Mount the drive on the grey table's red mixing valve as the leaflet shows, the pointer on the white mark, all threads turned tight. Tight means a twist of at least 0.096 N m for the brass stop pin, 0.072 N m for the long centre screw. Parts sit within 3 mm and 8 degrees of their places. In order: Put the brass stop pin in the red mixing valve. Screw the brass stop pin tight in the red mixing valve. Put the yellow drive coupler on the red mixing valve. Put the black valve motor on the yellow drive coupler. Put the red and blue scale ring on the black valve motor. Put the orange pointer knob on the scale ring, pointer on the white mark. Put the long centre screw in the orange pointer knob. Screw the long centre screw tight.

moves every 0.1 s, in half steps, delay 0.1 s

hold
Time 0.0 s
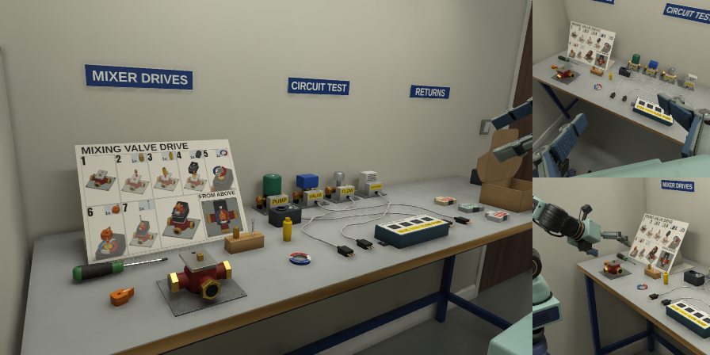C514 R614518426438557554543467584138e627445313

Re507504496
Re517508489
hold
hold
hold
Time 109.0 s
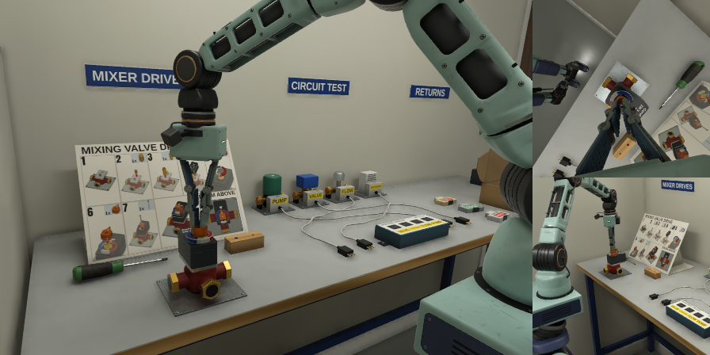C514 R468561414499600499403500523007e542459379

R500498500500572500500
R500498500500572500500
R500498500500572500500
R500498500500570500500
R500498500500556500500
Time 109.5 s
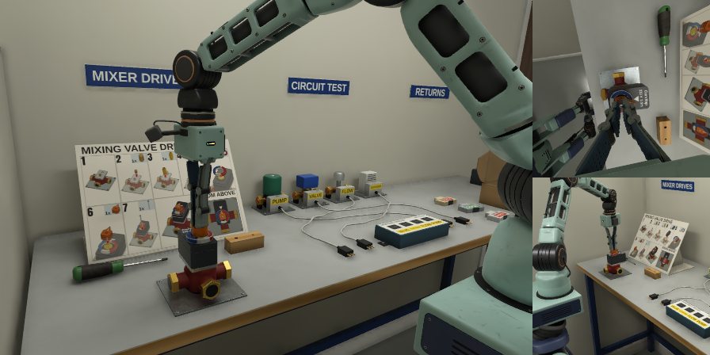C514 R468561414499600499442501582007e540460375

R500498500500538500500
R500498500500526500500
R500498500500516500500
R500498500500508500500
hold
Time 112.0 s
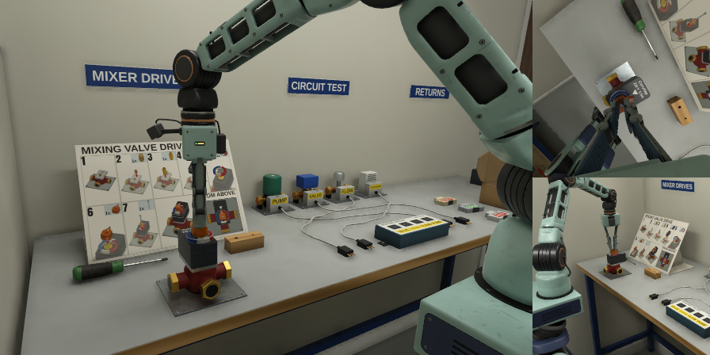C514 R468561414499600499475501597013e539460373

R500496500500448500500
R501498502500418500500
R500500500500394500500
R500500500500386500500
R500500500500384500500
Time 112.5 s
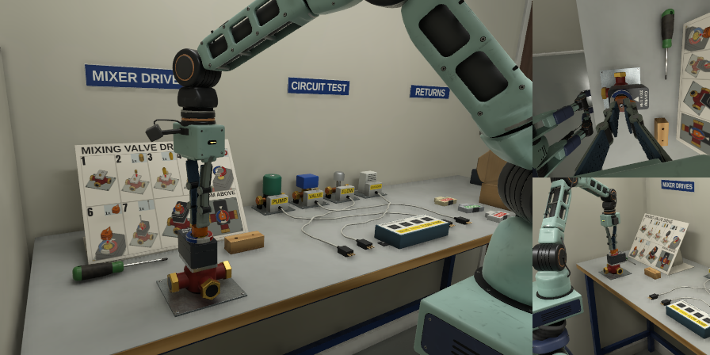C514 R468560414500600499425500566013e541459376

R500500500500384500500
R500500500500388500500
R500500500500408500500
R500500500500432500500
R500500500500464500500
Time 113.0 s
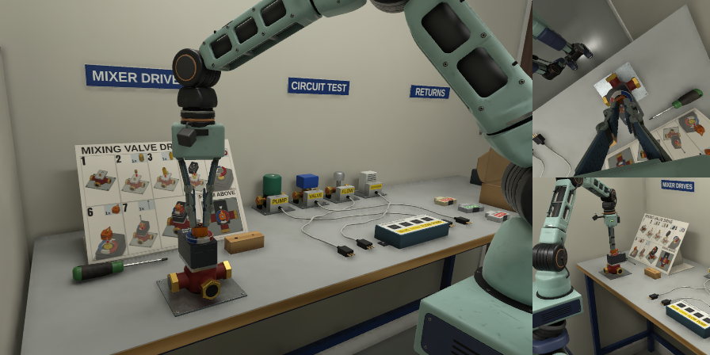C514 R468560414500600499405499470013e544458382

R500502500
hold
hold
hold
R500500500500526500487
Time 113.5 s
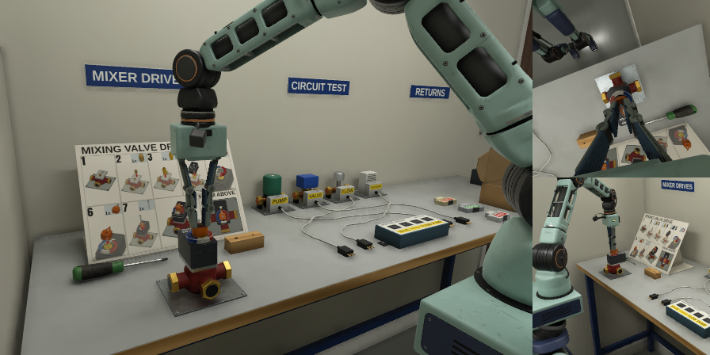C514 R468560414499600499411499455013e544458383

R498500501500554500500
R499500498500582500500e488502477
R500500500500602500500
R500500500500596500500
R500500500500580500500
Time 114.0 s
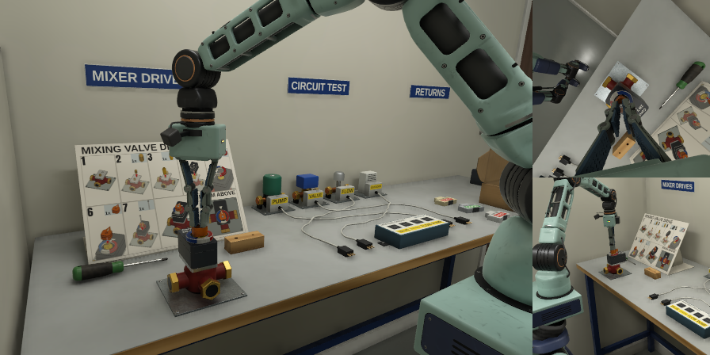C514 R468561414500600499402500520008e542459379

R500500500500576500500
R500500500500570500500
R500500500500556500500
R500500500500540500500
R500500500500526500500
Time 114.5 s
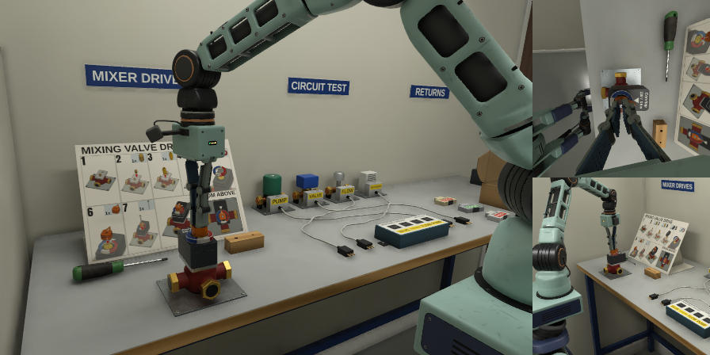C514 R468561414500600499432501574007e540460375

R500500500500516500500
hold
hold
R500500500500500500510
R500500500500500500506
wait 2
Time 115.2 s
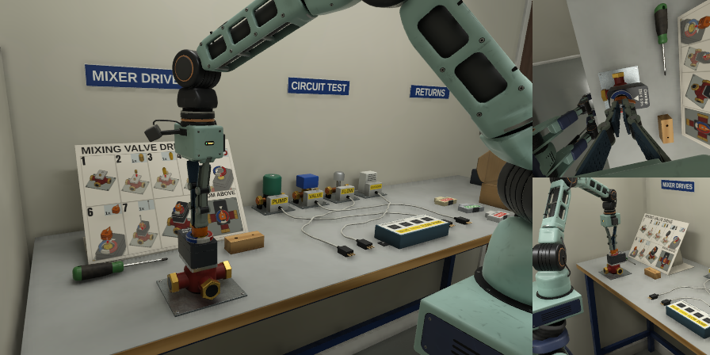C514 R468561414499600499440501580007e540460375

hold
hold
hold
hold
R500488500
R502474499501502502540
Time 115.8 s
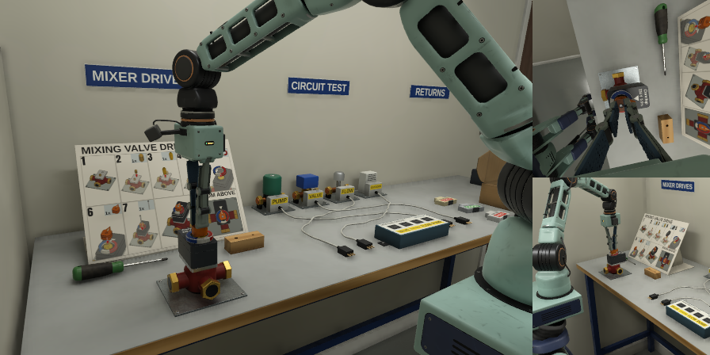C514 R468561414499600499440501580014e540460375

R507450496495506508540
R514430492487514520540
R526416489477526538540
R536416482470536554540
R541428479472540560533
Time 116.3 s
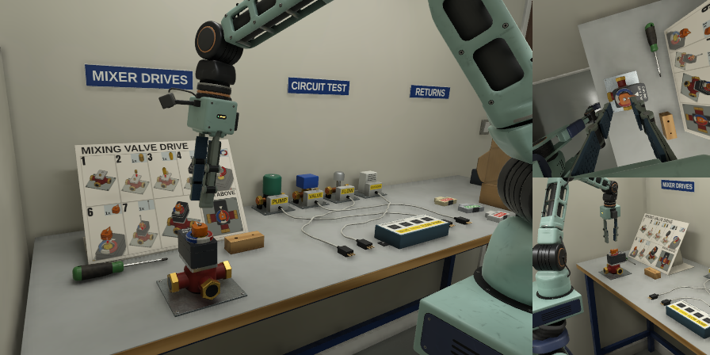C514 R470546412483598490449500586047e554450375

R537450479477536557500
R528468485484526543500
R524482492491518527500
R511492495497510514500
hold
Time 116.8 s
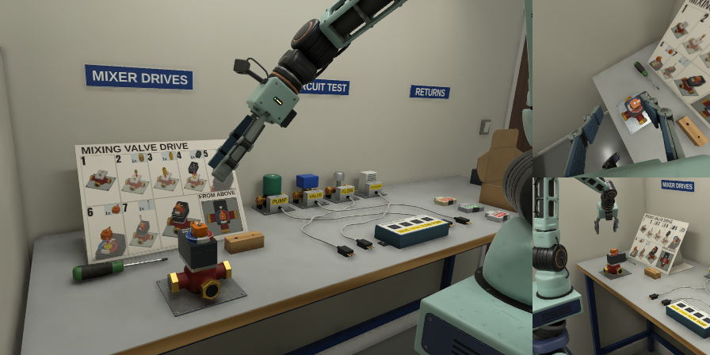C514 R480532408437577486478500598080e586439370

hold
hold
hold
hold
hold
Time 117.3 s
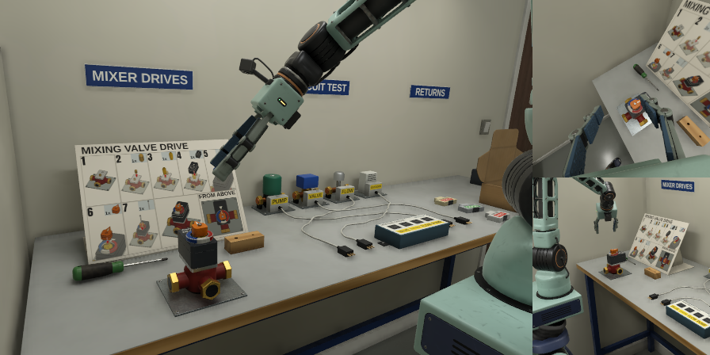C514 R480532408437576486479500598080e586439370

hold
hold
hold
hold
hold
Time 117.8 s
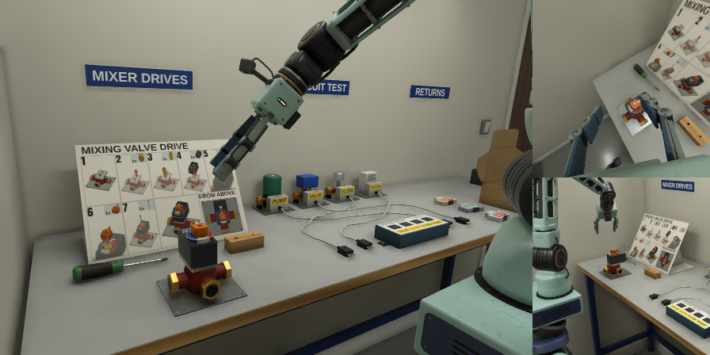C514 R480532408437576486478500598080e586439370

done
